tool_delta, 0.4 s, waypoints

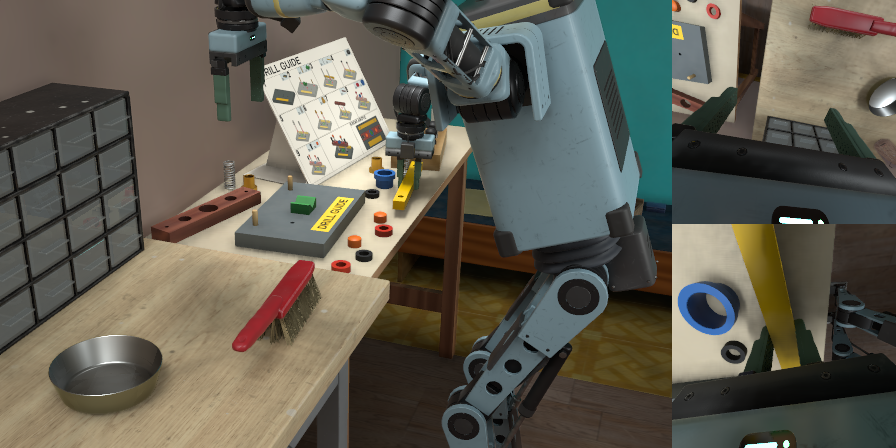R 177 755 1980, 0 100 0, 97 0 -24, 27. L -151 381 1358, 0 100 0, -35 0 -94, 110. Base. Camera 786, 0 40 92, 100 0 0

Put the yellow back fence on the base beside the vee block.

R380422451500499502473 L500500500
